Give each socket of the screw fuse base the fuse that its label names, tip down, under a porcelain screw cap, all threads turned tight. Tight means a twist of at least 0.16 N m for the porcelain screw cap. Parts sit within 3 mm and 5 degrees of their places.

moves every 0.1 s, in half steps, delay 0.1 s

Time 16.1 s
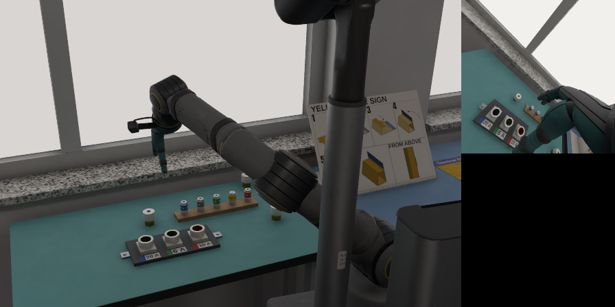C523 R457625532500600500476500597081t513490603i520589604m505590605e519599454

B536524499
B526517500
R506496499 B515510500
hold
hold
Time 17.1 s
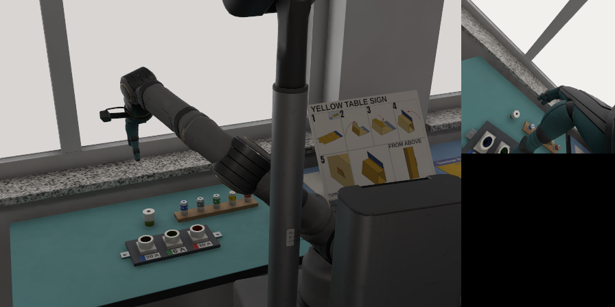C523 R442625546500600500476500597081t513490603i520589604m505590605e504599468

R514452497507490505500
R527416495512484510500
R545380495515476512500
R567354500519470515500e576442482
R594342513521466519500e595434488
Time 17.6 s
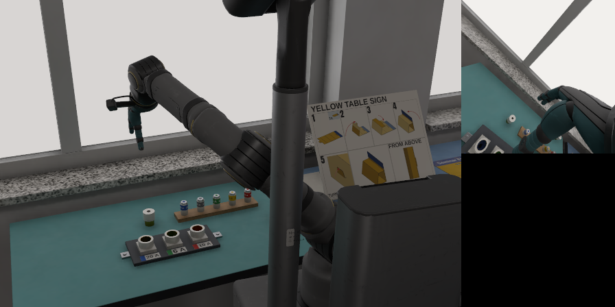C523 R445614546496600505469494595081t513490603i520589604m505590605e509595466

R622350533521464519500e613432501
R645378561516464519500e628432523
R660426594511464512500e635438551
R662484626505466509500e632448579
R658536653501466506500e621464607
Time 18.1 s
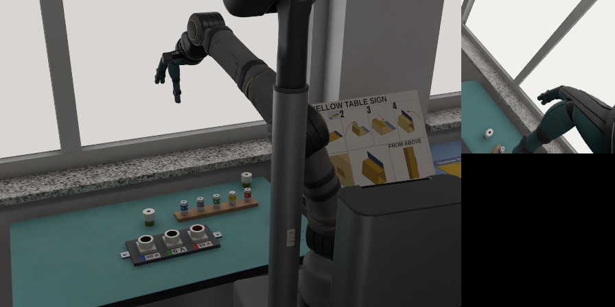C523 R467587552481597515450477583081t513490603i520589604m505590605e531582467

R648582674496466506500e603482629
R634628681495468503500e580500646
R616674677494472496500e554518652
R598712659494474487500e532532647
R581734634492476479500e509544639
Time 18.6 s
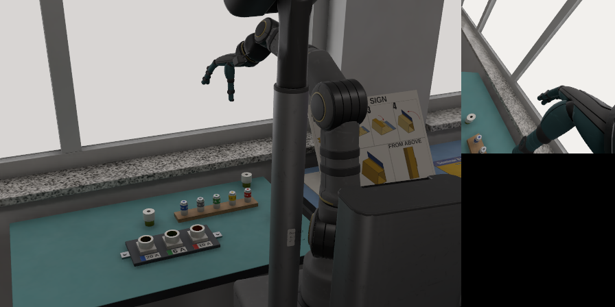C523 R494601584475596509433476571081t513490603i520589604m505590605e550578490

R567742603494476474500e491550625
R557730574494478470500e480552607
R549704549496478470500e473550585
R540668531497482472500e472544565
R531626518500486478500e476534546
